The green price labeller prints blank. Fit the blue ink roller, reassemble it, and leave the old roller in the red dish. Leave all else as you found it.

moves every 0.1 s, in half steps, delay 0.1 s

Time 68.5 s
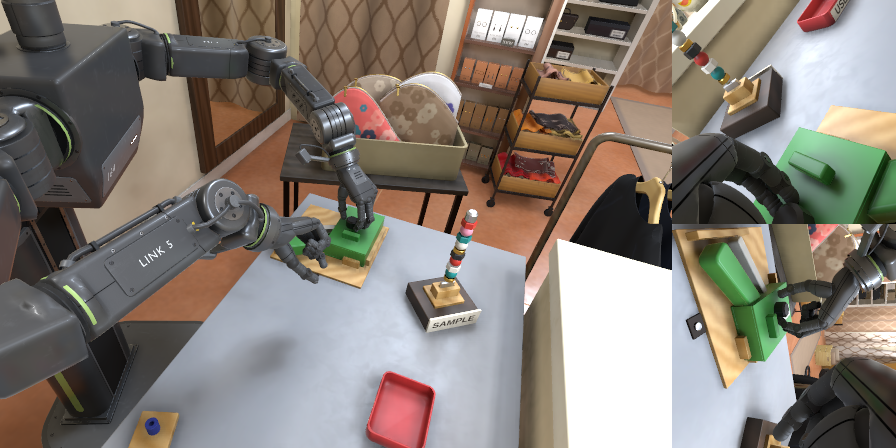C539 R502614362561575476536500593012t513522604i513556605m505537563r492534555l482532550e429572287 L519632417499600501437498578031t513482605i520439605m505439605r492467556l482467550e464580497

L499496498496594498500
L497496500496564498500
hold
hold
hold
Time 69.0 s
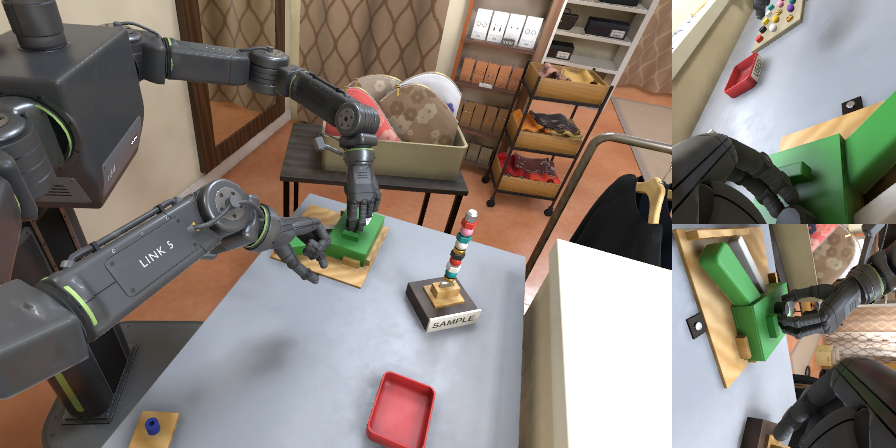C539 R502614362561576476536500593012t513522604i513556605m505537563r492534555l482532550e429572287 L519631417500600500483500598031t513482605i520439605m505439605r492467556l482467550e465584493

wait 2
Lt500494500i500505500m500505500
hold
Li500505500m500505500
L498500501500498500500t500495500i500505500m500505500
Lt500498500i500501500m500501500
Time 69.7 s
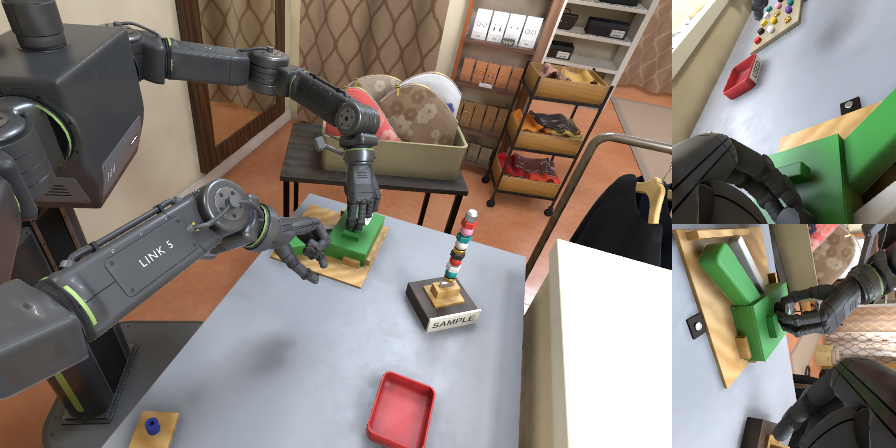C539 R502614362561576476536500593012t513522604i513556605m505537563r492534555l482532550e429572287 L519631417500600500483500599022t513477605i520443606m505443605r492467556l482467550e465584493

L497500502500496500500t501488496i499506498m500506497r500500499l500500499
L497498502500490500500t503475490i498512496m500511495r500500497l501500498e499490506
L497498502500482500500t504467483i498518493m499516492
L498498501500470500500t504468485l501500498
L498498501500456500500t505469485i497518494m499517493r500500498l501500498
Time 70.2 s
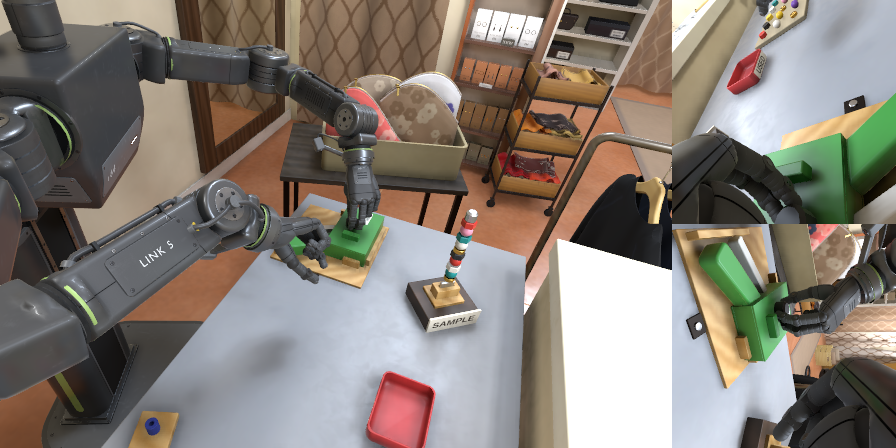C539 R502614362561576476536500593012t513522604i513556605m505537563r492534555l482532550e429572287 L519632417500600500478500598017t512474604i520444605m505445605r492467553l482467548e465583494

L497498500500442500500i496518493m500516493r500500498
L497496502500432500500r500500498l500500498
L496498501500426500500
L497498500500422500500t506468484r500500498l500500498
L497498500500426500500
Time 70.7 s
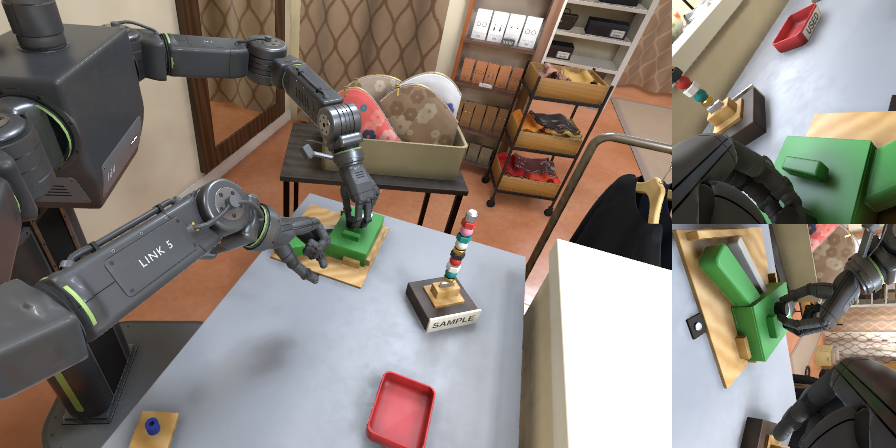C539 R502614362561576476536500593012t513522604i513556605m505537563r492534555l482532550e429572287 L519632417500600501441499581016t512474604i519445605m505446605r492467551l482467546e464579498

L497498500499436498500
L498498501497456500500r500499498l500499499e506496488
hold
hold
hold
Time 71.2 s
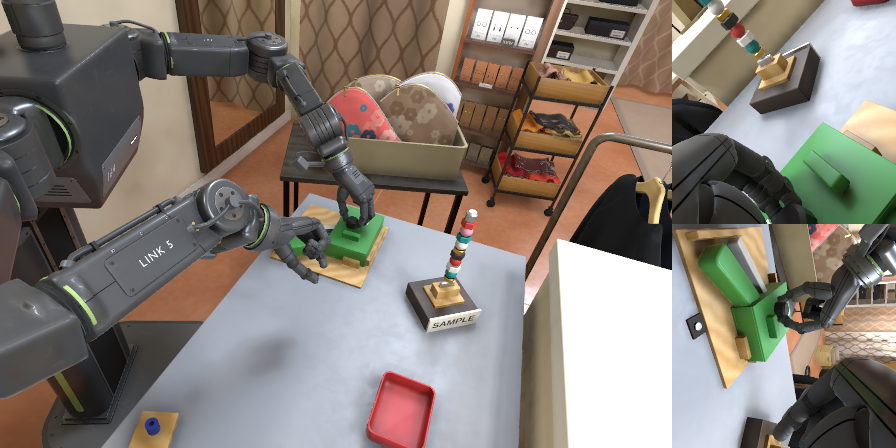C539 R502614362561575476536500593012t513522604i513556605m505537563r492534555l482532550e429572287 L519632417500600500414500551016t512474604i519445605m505446605r492466548l482466544e465577496

hold
Lr499499499l500499499
L498498501501486502500t505472487i498516494m500513494
L497498500501460502500t505475489i498515495m500512495
L497498500501430502500t504477491i499513496m500511496r500499499
L497498500500406500500t504478491m500510496e523484443
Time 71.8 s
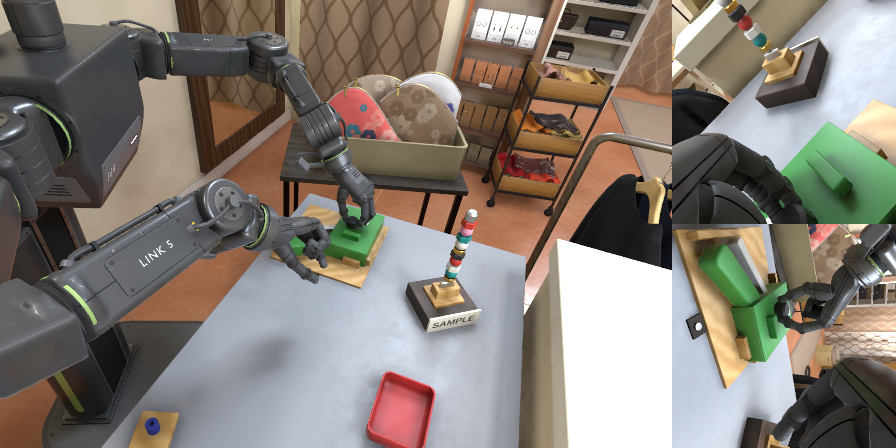C539 R502614362561575476536500593012t513522604i513556605m505537563r492534555l482532550e429572287 L519632417500600500410500544017t512474604i520445605m505446605r491465547l482465543e465577495

L496498498500392500500t504479492i498512496m500509496r500499500e530454420
L499500498502386499500t504480492e529426401
L497500500502384499500t504480493i498511497m500509497e525410379
L498500501503384500500t504481493m500508497e513398360
L500498503502388499500e500402356
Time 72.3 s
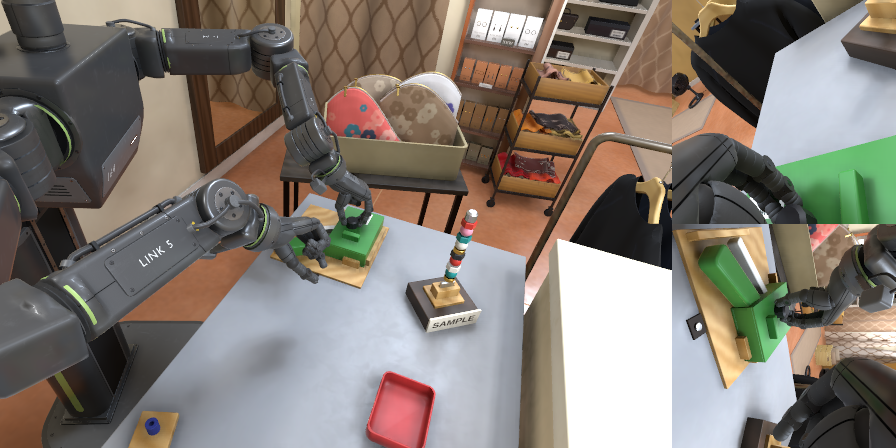C539 R502614362561576476536500593012t513522604i513556605m505537563r492534555l482532550e429572287 L519632417499600499404499473017t512475604i520445605m505446605r491464547l482465543e470568480

L500498503502398499500e489422361
L501496502502422499500t504481494e487454392
L501496502502454499500
Li498510497
L500498503500492500500
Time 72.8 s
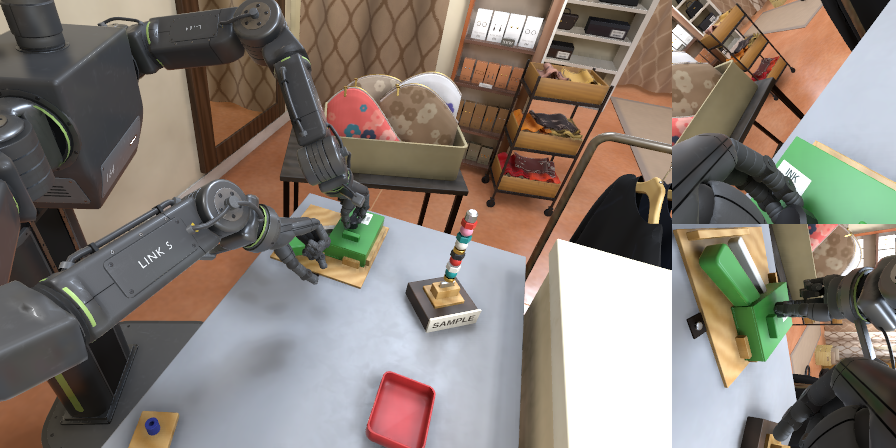C539 R502614362561575476536500593012t513522604i513556605m505537563r492534555l482532550e429572287 L519631416500600500439500420017t512475604i521445605m505446605r491464547l482465543e469553456

hold
hold
L498498504500508500500t503485495i498508498m500505498
L498500504500520500500t501495499i499503500m500502500
L498500504500550500500t500501500i500499500m500499500e505502546
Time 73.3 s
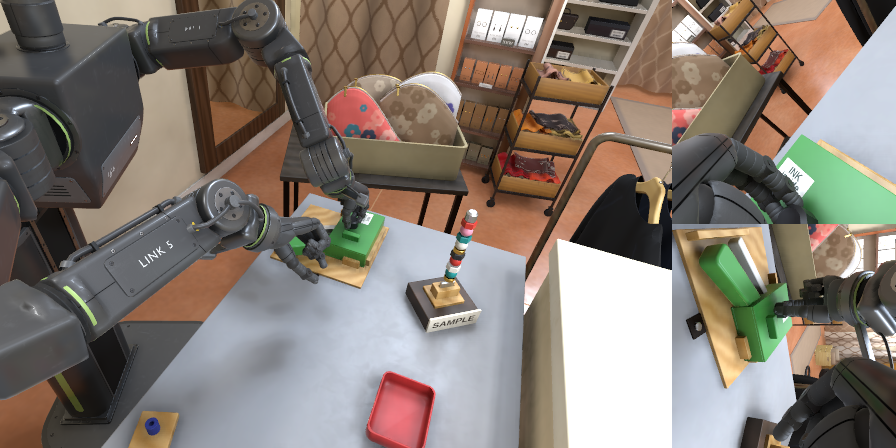C539 R502614362561575476536500593012t513522604i513556605m505537563r492534555l482532550e429572287 L519631416500600500442500418017t512475604i520445605m505446605r491464547l482465543e469553455

L498500504500578500500t500501500
L497500502498604501500t499501500i500498500m500498500e501498594
L496498501498622501500t499502500i500498500m500497500e497514617
L496498501497630500500t499505500i500495500m500494500r500501501l500500501e494538632
L497498502499634498500i500497500r500502503l501502502
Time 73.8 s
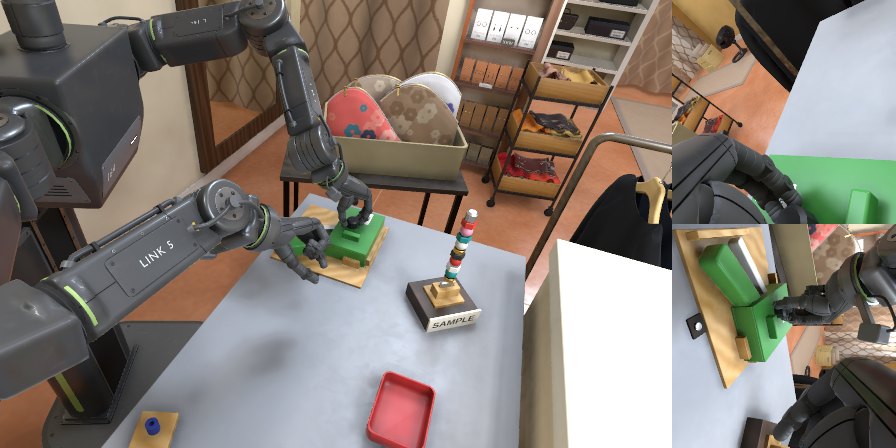C539 R502614362561576476536500593012t513522604i513556605m505537563r492534555l482532550e429572287 L519632417499600500411500454023t513479605i520443606m505444605r491464547l482465543e470552470

L498498504498634497500t500503500m500497500r500501505l500502504
L497498502497632500500t501500500l500501503
L497498502497624500500r500500503
L500496503496614498500l501500501
L504496502495606496500r500500502l501500501e496542528
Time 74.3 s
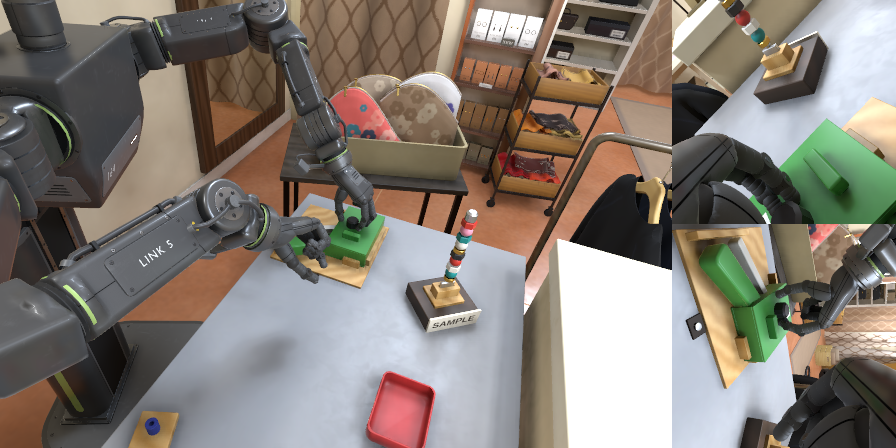C539 R502614362561575476536500593012t513522604i513556605m505537563r492534555l482532550e429572287 L519632417498600502411498545031t512482605i520440606m505439605r492466552l482467547e466557490

L504496502495604496500l500500501
L502496503496606498500r500500502l500500501
L500498503497616500500l500500501
L498498501497624500500l500500501e522578439
L497498500497620500500l500500501
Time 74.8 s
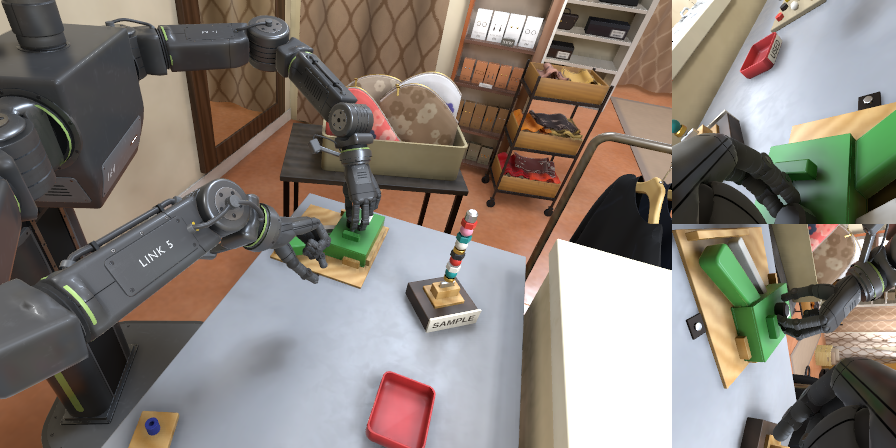C539 R502614362561576476536500593012t513522604i513556605m505537563r492534555l482532550e429572287 L519631417500600502476498597030t513482605i520440606m505439605r492466555l482467548e467571493

L496498498497608500500l500500501
L494498499497574500500
Ll501500501
L494498502500516500500
L497500502m500499501
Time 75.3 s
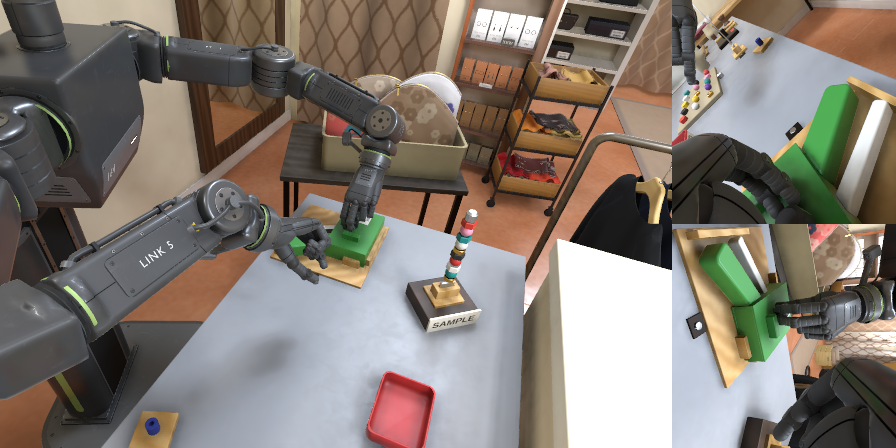C539 R502614362561576476536500593012t513522604i513556605m505537563r492534555l482532550e429572287 L519631417500600499541501591030t513482605i520439606m505440605r492466555l482467550e471579478

hold
hold
hold
Lt500494500i500506500m500505500
L498500501502498499500
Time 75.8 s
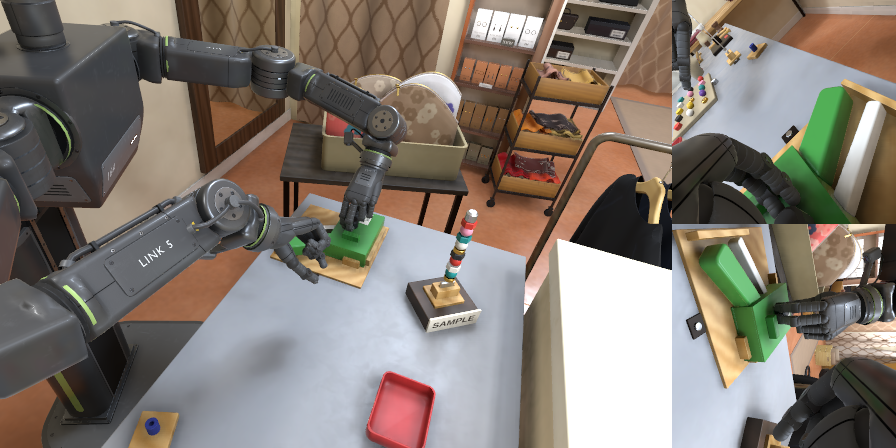C539 R502614362561575476536500593012t513522604i513556605m505537563r492534555l482532550e429572287 L519631417500600500543501590030t513482605i520440606m505440605r492466555l482467550e471579477

L497500502502496499500t500494500i500507500m500505500
L497498502500494500500t500495500i500507500m500501500
L498498504500488500500t500496499i499503499m500503499
L497498502499480498500t501489496i499506497m500506497r500500498l500500498
L498498501500458500500t502482493i498509496m500510496e491488542
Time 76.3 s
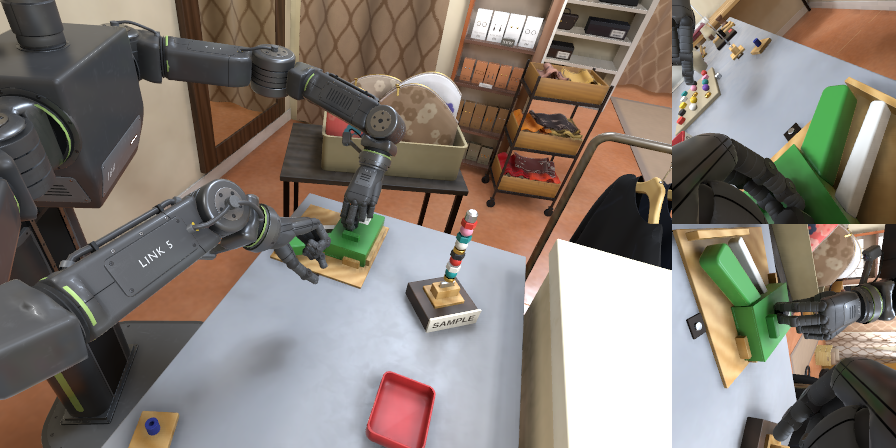C539 R502614362561576476536500593012t513522604i513556605m505537563r492534555l482532550e429572287 L519631417500600500539500592020t513477605i520446606m505444606r492466555l482467550e471579478

L498498501500436500500t502481493i498510497r500500497
L498498501500408500500l501500498
Re502500499 L498496501499386498500m499510496r500500498e478442571
L498496501499380498500r500500498l501500498
L498496501497382500500r500500498l500500498e487380510
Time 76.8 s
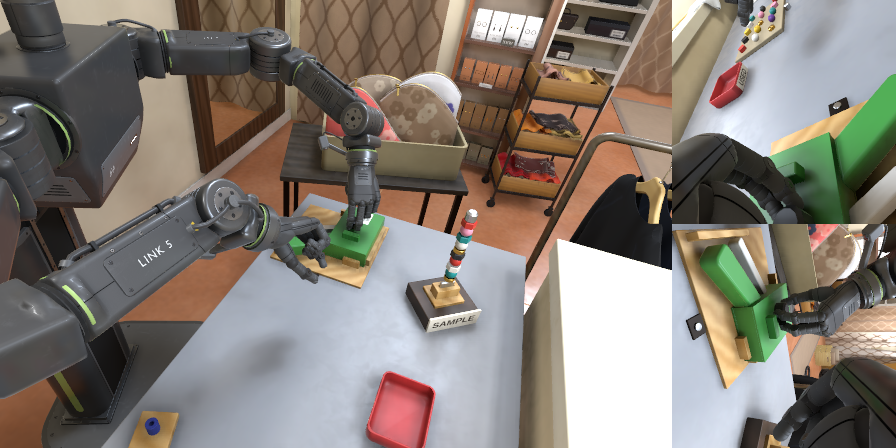C539 R502614362561575476536500593012t513522604i513556605m505537563r492534555l482532550e429572287 L519632417500600502483498599017t513475604i520446605m505445605r492466552l483467547e468574490

L498496501496392501500e492374476
L497498502497400500500m500509497r500500498l500500498e496408468
L497498502498404501500e500466480
L498498501499396498500
L498498501499382498500t502482494r500499499l500499499
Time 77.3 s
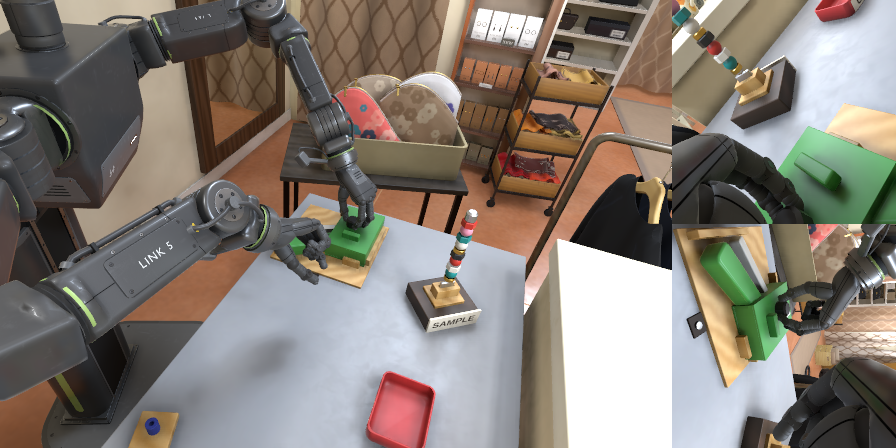C539 R502614361561576476536500593012t513522604i513556605m505537563r492534555l482532550e429572287 L519632417499600501420498560017t512475604i520446605m506445605r492466549l482467544e466554489

L501498502500370497500
L501498502500364497500e522510416
L501498502500362497500e520502396
L500498503502362499500r499499499l500499499e512488376
L498498501502372499500e506488374
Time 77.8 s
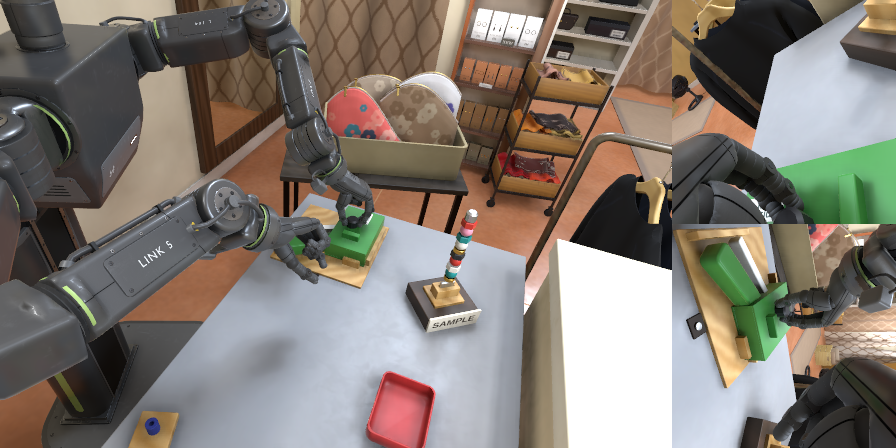C539 R502614362561575476536500593012t513522604i513556605m505537563r492534555l482532550e429572287 L519631417500600500404499472017t513476604i520447605m506445605r492465548l482466543e469556477

L498498501502384499500e496486378
L498498501502414499500e491488404
hold
L497498502500480500500
L497498502
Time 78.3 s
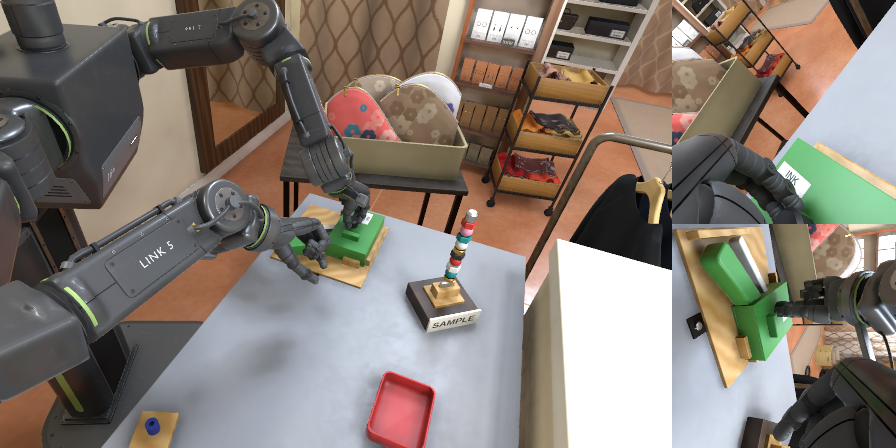C539 R502614362561576476536500593012t513522604i513556605m505537563r492534555l482532550e429572287 L520631417500600500441500419017t512476604i520447605m506445605r491465547l482465543e469553456

hold
hold
L497498502500508500500t502487496i499506498m499506498
L497498502500520500500t500496499i500502499m500502499e503502518
L497498502500548500500t500501500i500499500m500499500e504502549
L497498502500578500500t500501500i500499500
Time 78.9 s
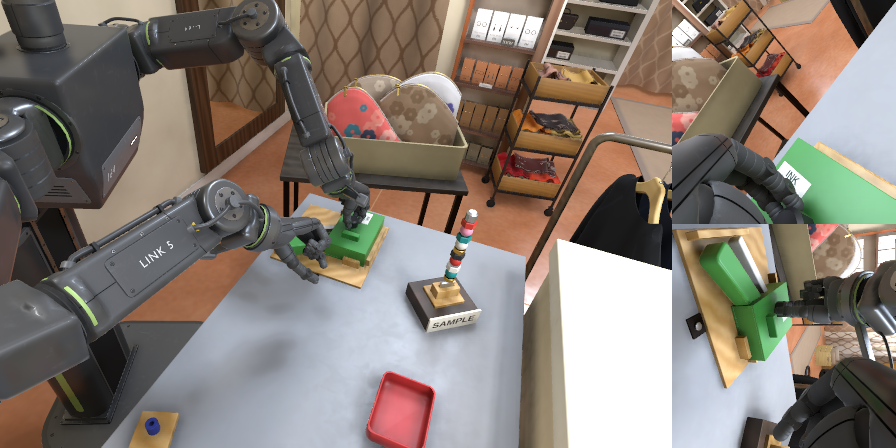C539 R502614362561576476536500593012t513522604i513556605m505537563r492534555l482532550e429572287 L519631417500600500440500420018t513476604i520447605m505445605r491465547l482465543e469553456

L497498502497606500500t500502500i500498500m500498500e501496594
L496498501497622500500t499502500i500498500m500497500e498516618
L496498501497630500500t499504500i500494500m500495500r500500501l500500501e494538632
L497498502499634498500t499503500l500501503
L498498504499636498500m500498500r500501505l501502505
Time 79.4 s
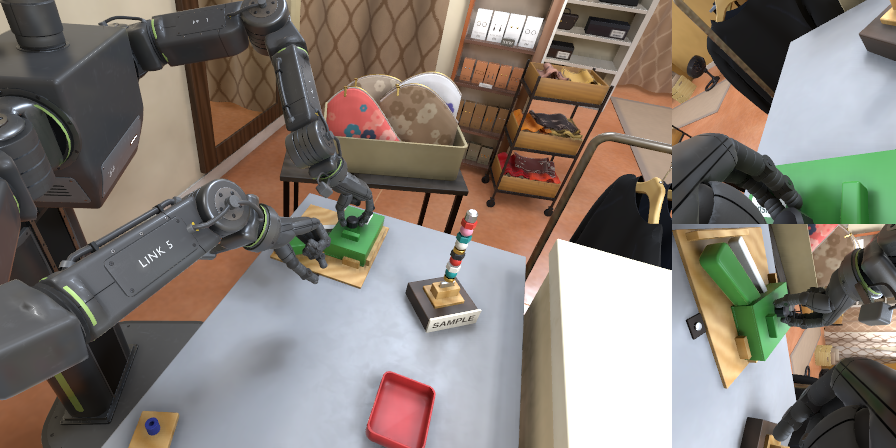C539 R502614362561575476536500593012t513522604i513556605m505537563r492534555l482532550e429572287 L519631416499600500402499480026t513480604i520443605m505441605r491465547l482465543e469554475

L495498504499634498500r500501504l500501503e480508577
L495498504497626500500
L500496503496616498500r500500502l500500501
L504494502495610496500
L504494502495608496500r500500502l501500501e503580520
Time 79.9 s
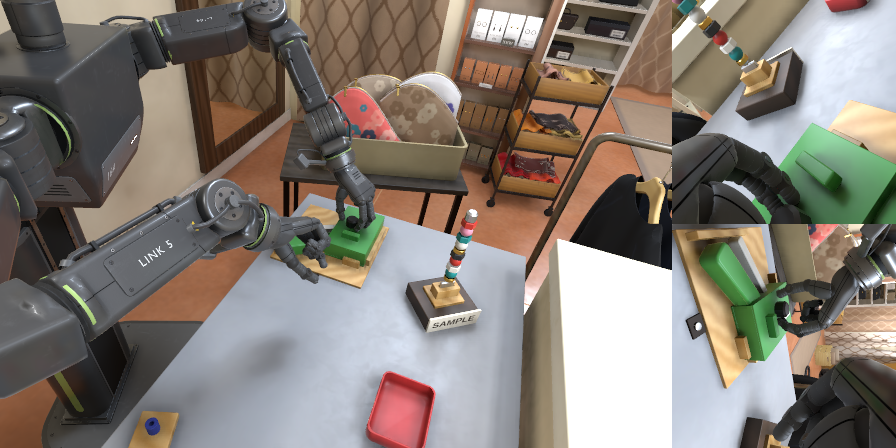C539 R502614362561575476536500593012t513522604i513556605m505537563r492534555l482532550e429572287 L518632417498600502425497566031t513482604i520439605m505439605r491466552l481466547e466557491

L502498503496608498500r500500502l501500501
L498498501497616500500l500500501
L496498501497624500500l500500501
L496498501496620501500l500500501e522554416
L496498501496606501500r500501501
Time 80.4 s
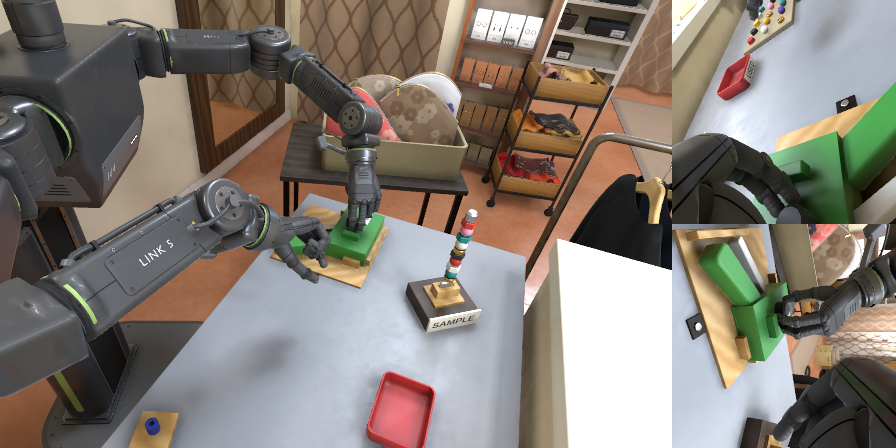C539 R502614362561575476536500593012t513522604i513556605m505537563r492534555l482532550e429572287 L520631417500600502495498600031t512482604i520439605m505439605r491466555l482467549e468574490

L496498501497570500500
L494498499499538498500
hold
hold
hold
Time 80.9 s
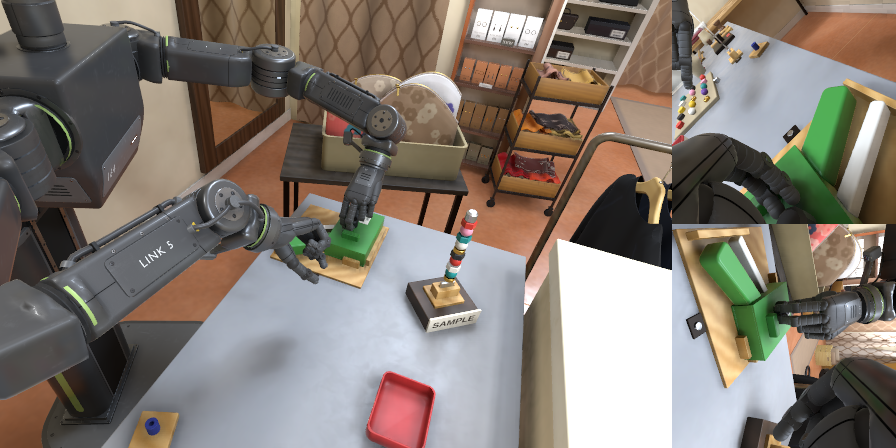C539 R502614362561576476536500593012t513522604i513556605m505537563r492534555l482532550e429572287 L519631417500600499543501590030t512482604i520439605m505440605r491467556l482467549e471578478

hold
Lt500495500i500506500m500504500l501501501
L500500503500498500500
L500500503500496500500t500495500i500506500m500505500
L500500503500494500500t500496500i500506500m500505500
L497500502500488500500t500501500i500501500m500502500
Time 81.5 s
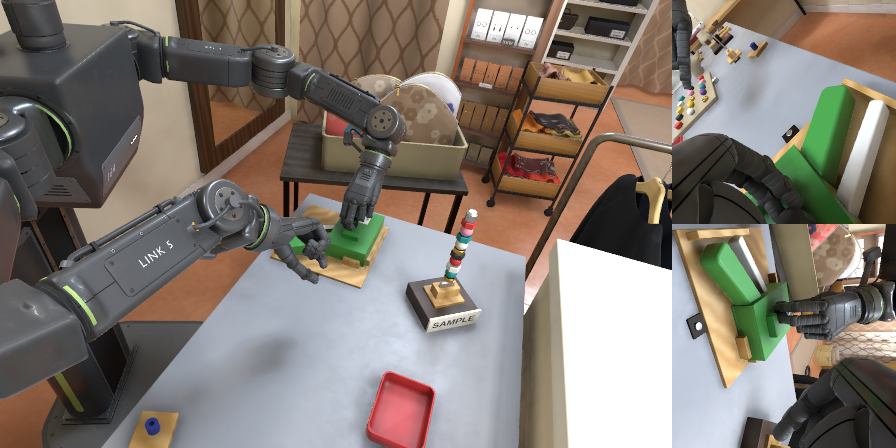C539 R502614362561576476536500593012t513522604i513556605m505537563r492534555l482532550e429572287 L519631417500600500543500590023t513478604i520444606m505443605r491467556l482468550e471579478

L497500502500480500500t501494499i499504499m500502499r500500499l500500499
L497500502500460500500t501486496i498508497m500505497r500500498l500500498
L498498504500436500500t502480493i498510496m500508496r500500497e489482558
L498498504502408499500l501500498
L497496502500386500500t503481494i498511497m499508497r500500497l501499498
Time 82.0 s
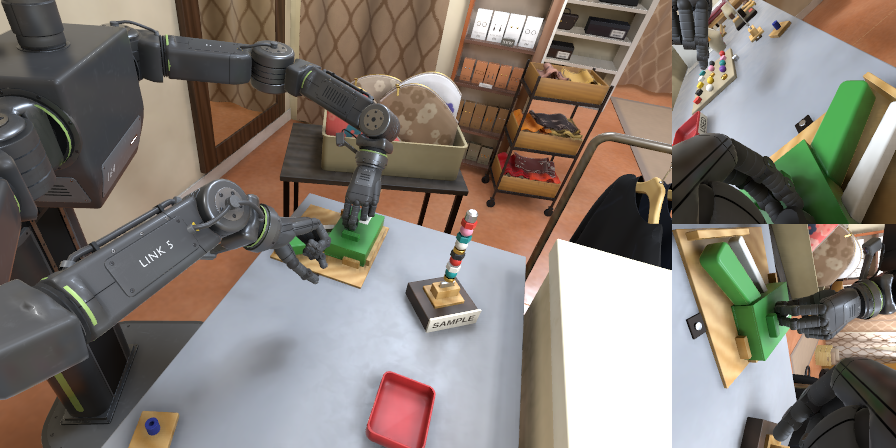C539 R502614362561576476536500593012t513522604i513556605m505537563r492534555l482532550e429572287 L519631417500600500528500596019t512477604i520446605m505445605r491467554l482468549e469578484

L497496502499382498500t503483494i498512497m499509497e481422552
L497496500496388498500r500500498l500500498e488394514
L497496500496398498500t504483494r500500498l500500498e492370473
L494498502497404500500e496392458
L495498504497408502500t504481494m500507498r500500498l500499498e499438466
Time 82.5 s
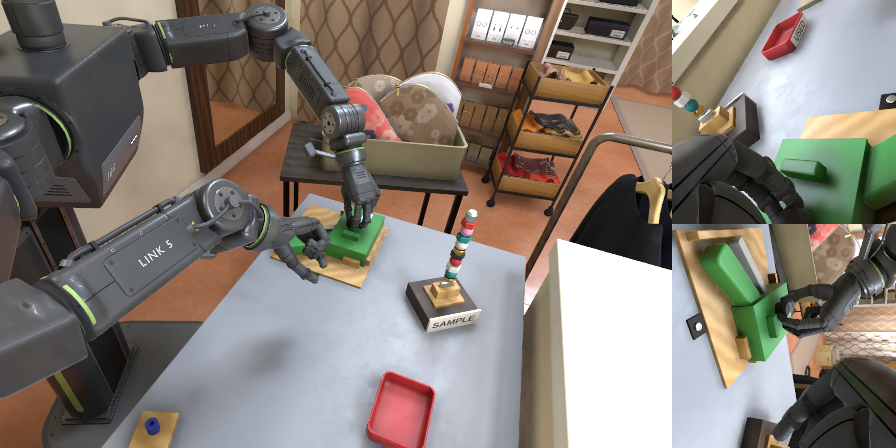C539 R502614362561575476536500593012t513522604i513556605m505537563r492534555l482532550e429572287 L519631417500600501447499585018t512476604i520446605m505446604r492467551l482467546e466560492

L495498504498402501500
L498498501500388500500
L500498500499374498500r500499499l500499499
L500498500500366497500
L501498502500362497500
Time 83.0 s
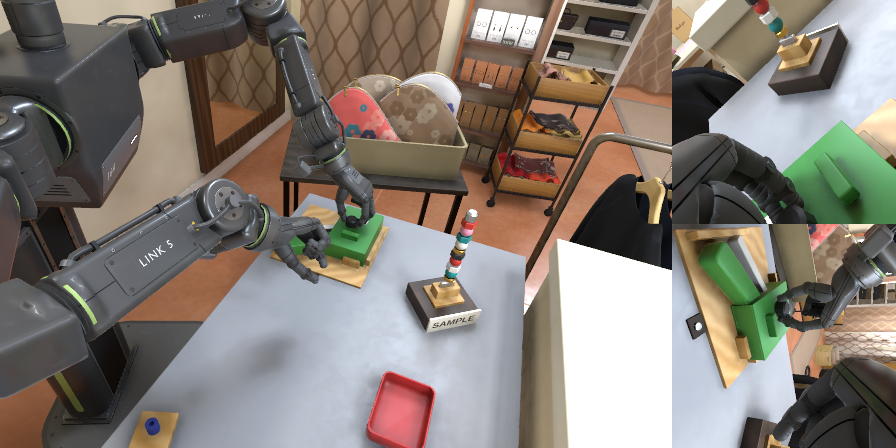C539 R502614362561575476536500593012t513522604i513556605m505537563r492534555l482532550e429572287 L519631417499600500404499526017t512476604i520446606m505446605r492467549l482466544e467553484

L498500501502362499500e518516394
L498498501503366500500r500499499e508496377
L497498502503378500500e500492380
L497498502503402500500e494490395
L497498502500438500500
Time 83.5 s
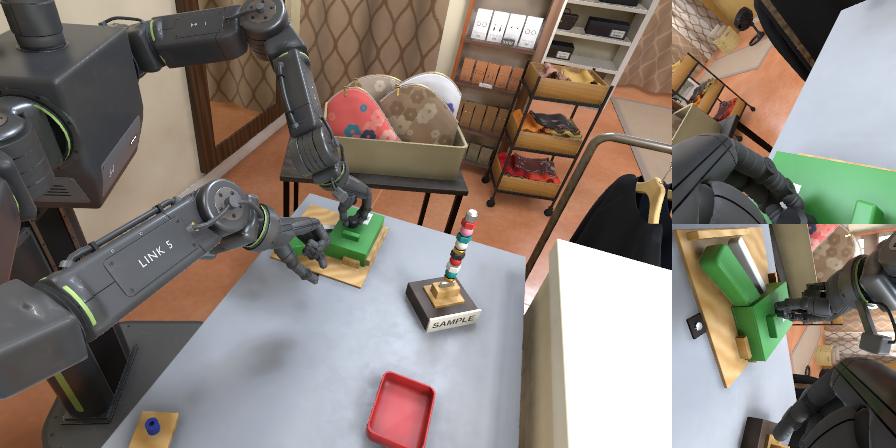C539 R502614362561575476536500593012t513522604i513556605m505537563r492534555l482532550e429572287 L519631417500600500422500437017t512477604i520446606m505447605r492465547l482465543e470554464

hold
hold
hold
hold
L497498502501506502500t502488497i499506498m500504498r500499500
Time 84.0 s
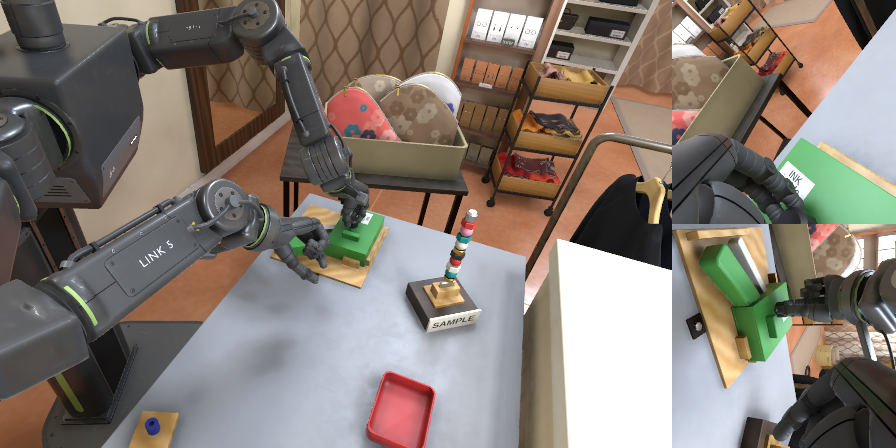C539 R502614362561575476536500593012t513522604i513556605m505537563r492534555l482532550e429572287 L519631417501600500442500419018t512477604i520447606m505447605r492465547l482465543e469553456

L497500502501520502500t500498500i500501500m500501500r500499500
L497500502501548502500t500501500i500499500m500499500r500501500e501496539
L497498502498578501500t500501500i500498500m500498500r500501500
L497500502498604501500t500501500i500498500m500497500e500494590
L496500501498622501500t500502500i500498500m500497500e500522620
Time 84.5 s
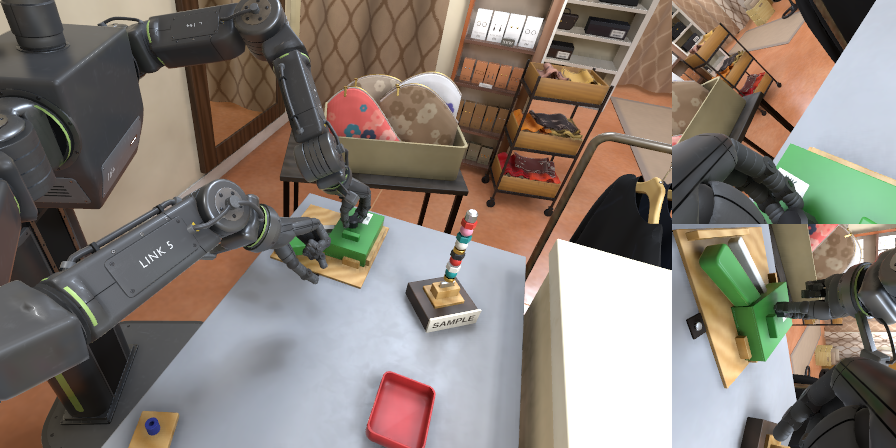C539 R502614362561576476536500593012t513522604i513556605m505537563r492534555l482532550e429572287 L519631417500600500425500434022t512479605i520445606m505446605r492465547l482465543e469552461

L496498501498630501500t500504499i500495500m500495500r500500502l500500501e496546635
L497498502499632498500r500501503l501502503
L497498502499634498500t500501500m500497500l500502504
L497498502497632500500r500500505l500501502
L497498502497626500500r500500504l500500501
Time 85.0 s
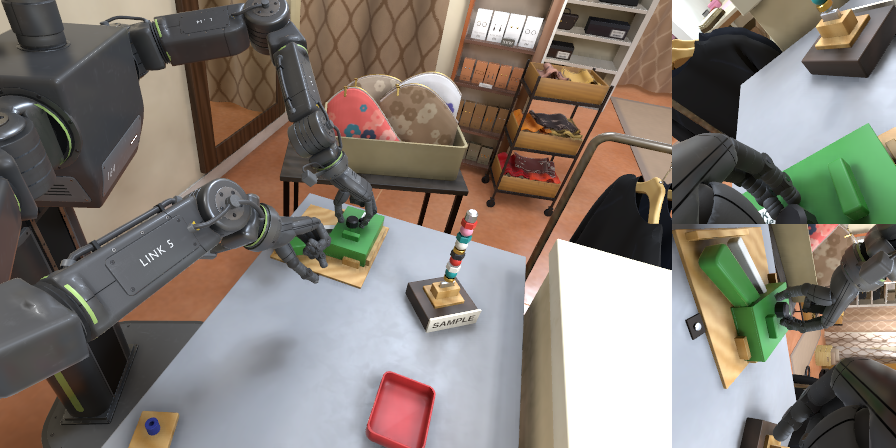C539 R502614362561575476536500593012t513522604i513556605m505537563r492534555l482532550e429572287 L519631417499600501402499518031t512483604i520440606m505440605r492466550l482467546e468556485

L500496503496616498500l500500501
L504494502495610496500r500500502e498548527
L503494500495606496500l500500501
L503496500496608498500l501500501
L498498501497616500500l501500503
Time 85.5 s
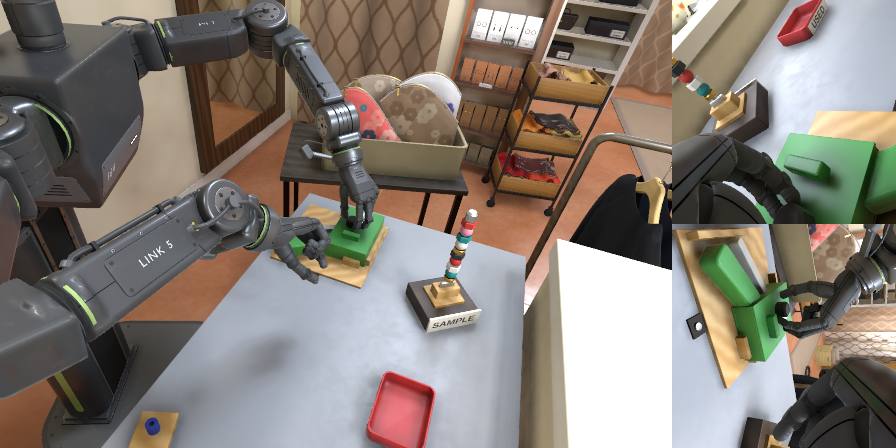C539 R502614362561576476536500593012t513522604i513556605m505537563r492534555l482532550e429572287 L519631417499600502448498586030t512482605i520439606m505440605r492466555l482467547e466563493

L498498501497624500500l500500501e522576436
L496498501496620501500l500500502
L496498498496606501500
L494498499497570500500
L494498499499538498500
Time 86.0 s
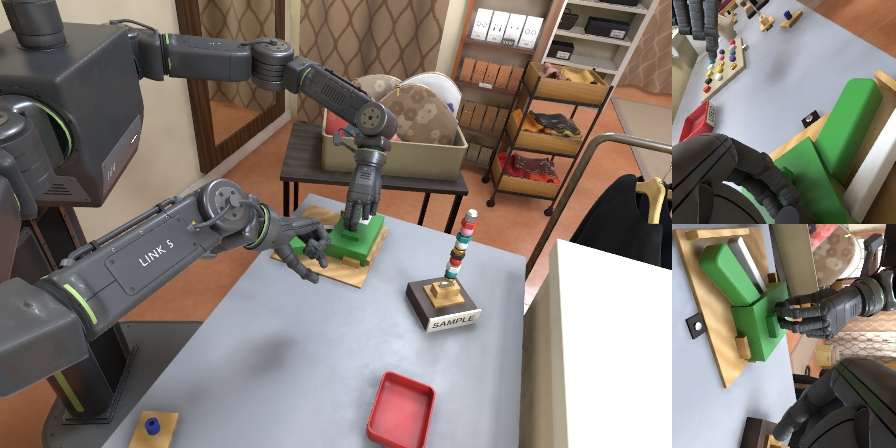C539 R502614362561575476536500593012t513522604i513556605m505537563r492534555l482532550e429572287 L519631417500600500528500596030t512482605i520439606m505440605r492466555l482467550e470578482

hold
hold
Lm501499501
hold
Lt500494500i500507500m500504501
L500500503500498500500m500505500
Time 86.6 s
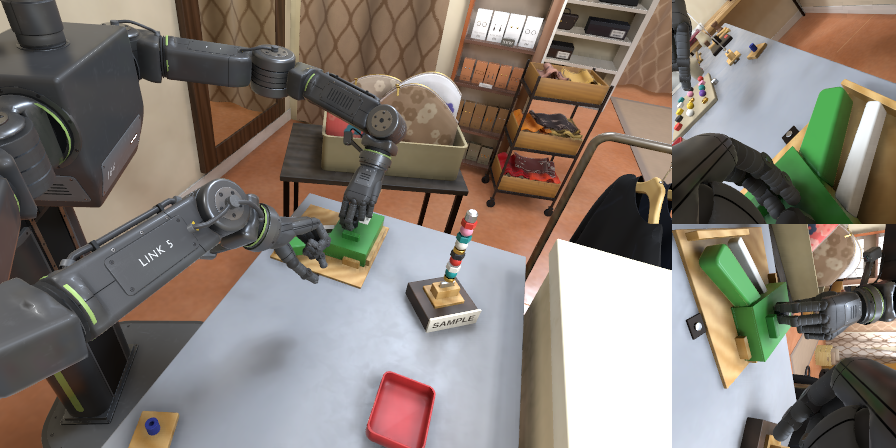C539 R502614362561575476536500593012t513522604i513556605m505537563r492534555l482532550e429572287 L519631417500600500543500590030t512482605i520439606m505440605r492466555l482467550e471579477

Lt500494500i499507500m500506500
L498500501500496500500t500500499i499507500m500506500
L497498502500492500500t500496499i499504499m500503499
L497500502500484500500t501488497i499507497m500505497r500500499l500500498
L498500504500470500500t502480494i499509496m499507496r500500497e494490532
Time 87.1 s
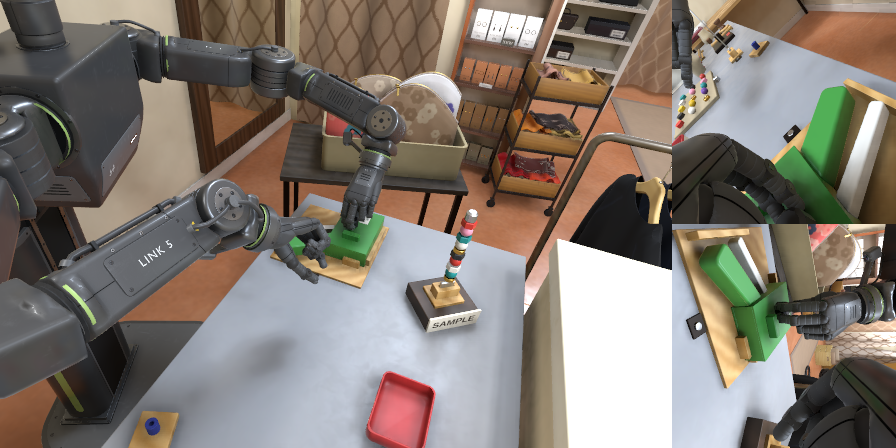C539 R502614362561575476536500593012t513522604i513556605m505537563r492534555l482532550e429572287 L519631417500600500541500591021t513479604i520447606m505445606r492466555l482467550e471579478

L500498503500448500500t502479494i499510497m499509496l501500498
L500498503500422500500i498510497l501500498
L500498503500394500500m500510496r500500498e479454578
L498498501499382498500t502482494r500500498l500500498
L498498501499380498500i498511496r500500498l500500498e484400532
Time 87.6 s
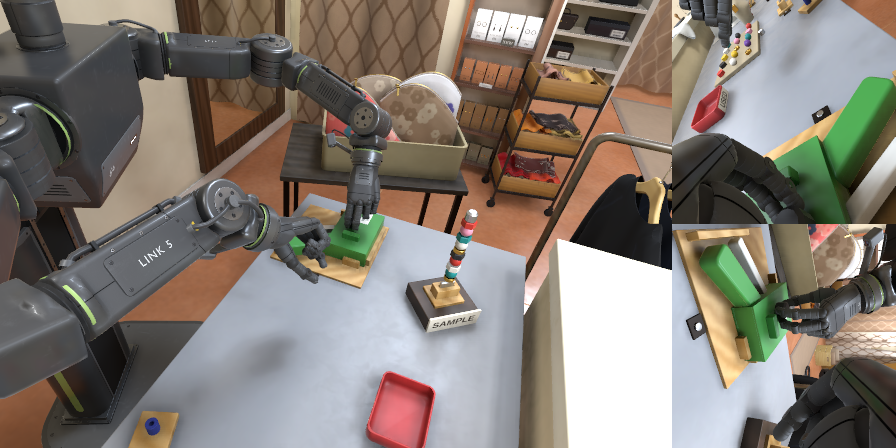C539 R502614362561575476536500593012t513522604i513556605m505537563r492534555l482532550e429572287 L519631417500600501501499600017t513476604i520446606m505445605r492466552l483467547e468575489

L498498501497386500500e490376490
L497498502496396501500r500500498l500500498e494390469
L495498504497402500500e498440477
L495498504498402501500
L498498504499390498500i498510497r499499499l500499499
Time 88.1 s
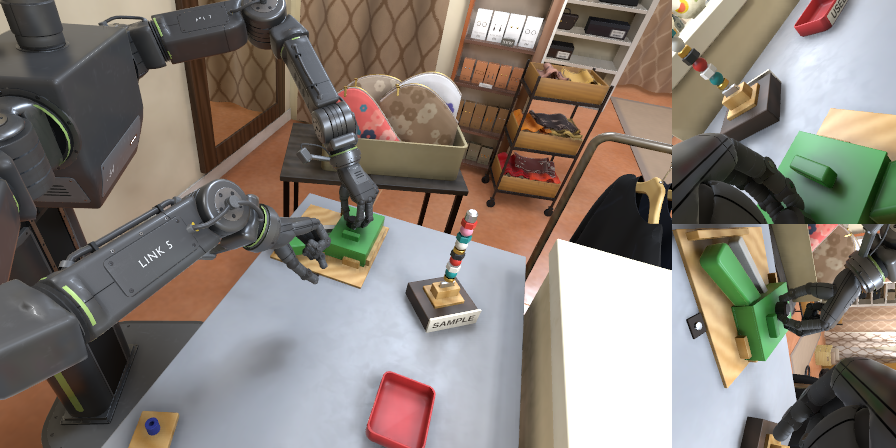C539 R502614362561576476536500593012t513522604i513556605m505537563r492534555l482532550e429572287 L519631417499600501429499570017t512476604i520447605m506445605r492466549l482467545e466555490

L500498503499376498500
L501498502500366497500
L501498502500362497500e522510406
L500498503502362499500r500499499l500499499e518500387
L500500503502366499500e508482370
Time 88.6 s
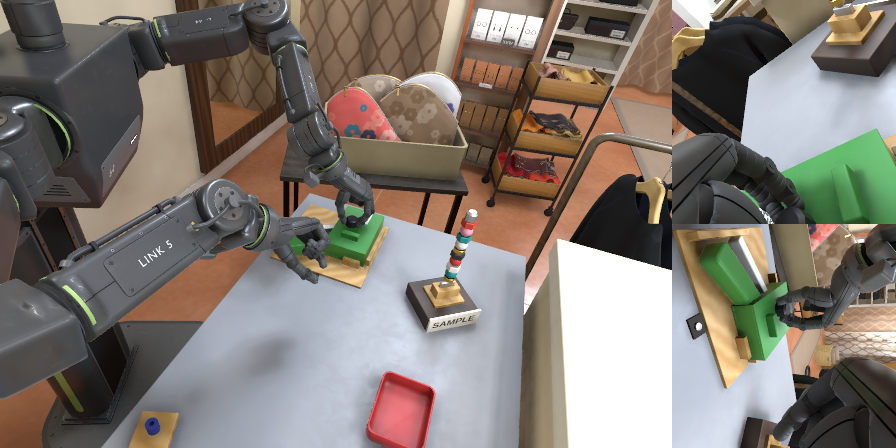C539 R502614362561575476536500593012t513522604i513556605m505537563r492534555l482532550e429572287 L519631417499600500400499491017t513477604i520447605m506446605r491466548l482466544e469556479

L498498504502378499500e502486376
L497498502502398499500e495486386
L497498502502432499500
hold
hold
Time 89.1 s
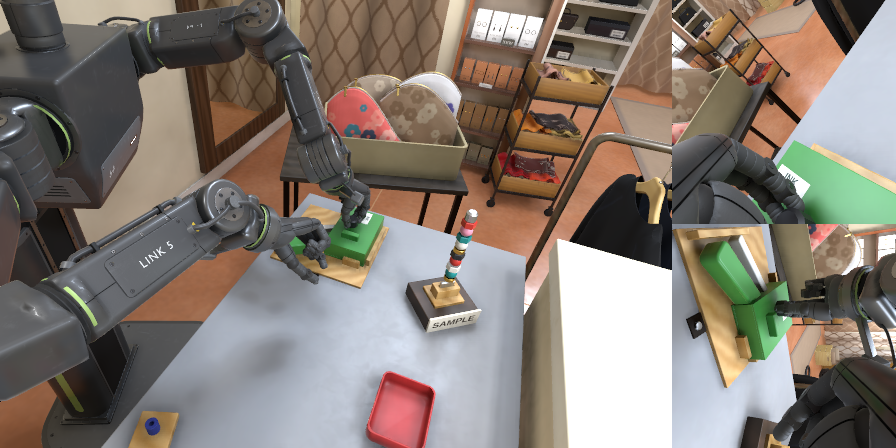C539 R502614362561576476536500593012t513522604i513556605m505537563r492534555l482532550e429572287 L519631417500600500438500422017t513477604i520448605m505446605r492465547l482465543e469553457

hold
hold
L498498501500508500500t501486496i499506498m500506498r500499500
L498498501500520500500t500496499i500502499m500502499r500499500
L498498501500550500500t500501500i500499500m500499500r500501500e503496540
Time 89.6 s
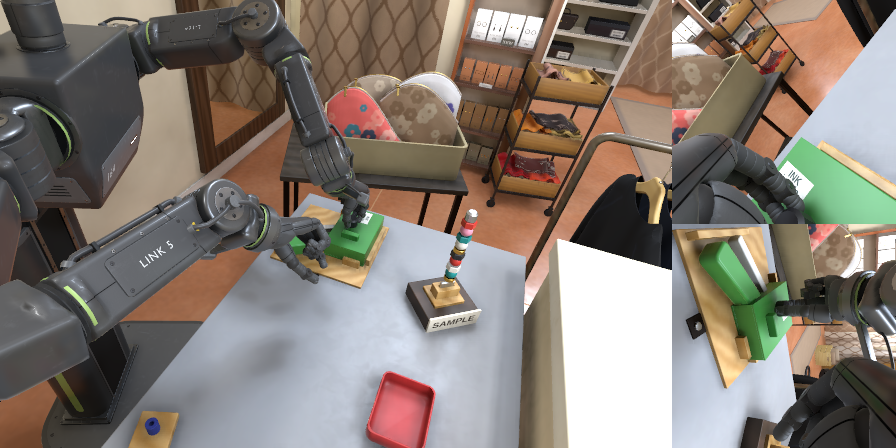C539 R502614362561576476536500593012t513522604i513556605m505537563r492534555l482532550e429572287 L519631417500600500442500418017t512477604i520448605m505446605r492465547l482465543e469553455

L497498502500580500500t500501500i500499500m500499500r500501500
L497500502498606501500t500501500i500498500m500498500
L496500501497622500500t499502500i500498500m500497500e498518621
L496498501497630500500t499504500i500494500m500495500r500500501l500500501e496546638
L497498502497634500500t500503500r500500503l500501503
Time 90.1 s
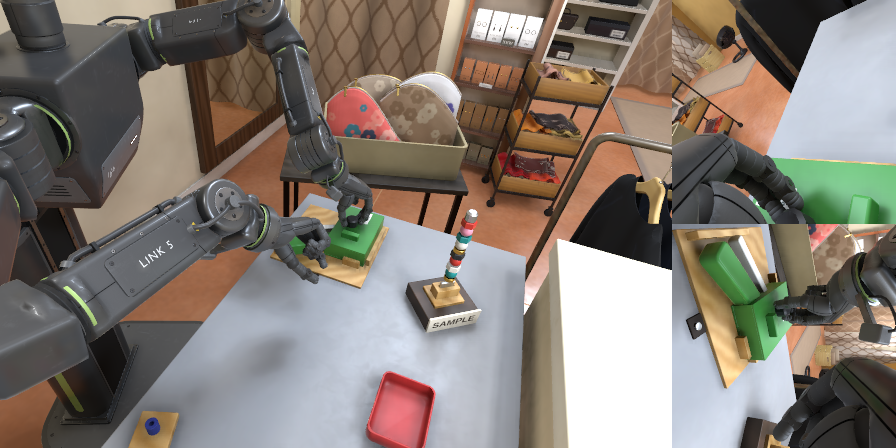C539 R502614362561576476536500593012t513522604i513556605m505537563r492534555l482532550e429572287 L519631417499600501408499462023t513480605i521445605m506443605r492465547l482465543e469551469

L498496504498634497500t500501500i499496500r500501503
L497498502498634497500r500501505l501501504
L497498502498626497500l500500503
L500496503496616498500r500500504
L502494503496610498500r500500502l500500501e496544528
